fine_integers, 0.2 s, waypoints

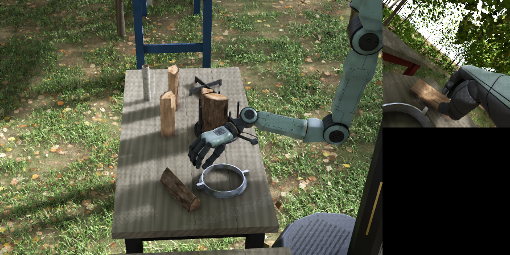R 483 402 98, 21 54 -82, 29 76 58, 22, tips 19 35 148, 27 77 150, 5 77 150, -17 77 145. Base. Camera -371 1708 1412, 46 -66 -59, -82 -57 0
48318,40179,9815,5200,28398,9014,2230,1924,3541,14828,2693,7692,14956,543,7669,14984,-1655,7729,14498,0,0,0

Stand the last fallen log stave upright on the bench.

48126,40825,9885,5168,28261,8580,2499,1924,3341,14828,2693,7892,14955,542,7969,14984,-1655,8029,14498,15,0,0
